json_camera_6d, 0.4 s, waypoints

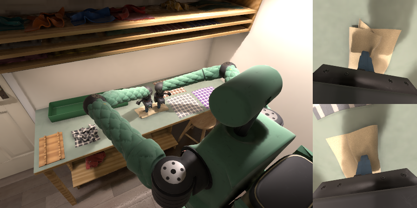R 21 26 1474, -4 74 68, 45 62 -65, 0. L -82 57 1436, -5 74 67, -44 -62 65, 0. Base. Camera 1045, 4 -74 -68
{"right": {"position": [0.021, 0.026, 1.474], "rotation": [0.894, -0.274, 0.355, 0.446, 0.618, -0.647], "gripper": 0.000}, "left": {"position": [-0.082, 0.057, 1.436], "rotation": [-0.896, 0.267, -0.356, -0.442, -0.619, 0.649], "gripper": 0.000}, "base": [0.000, 0.000, 0.000]}

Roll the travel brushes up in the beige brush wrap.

{"right": {"position": [0.020, 0.025, 1.478], "rotation": [0.894, -0.271, 0.357, 0.446, 0.619, -0.647], "gripper": 0.000}, "left": {"position": [-0.083, 0.057, 1.438], "rotation": [-0.895, 0.271, -0.354, -0.443, -0.624, 0.644], "gripper": 0.000}, "base": [0.000, 0.000, 0.000]}
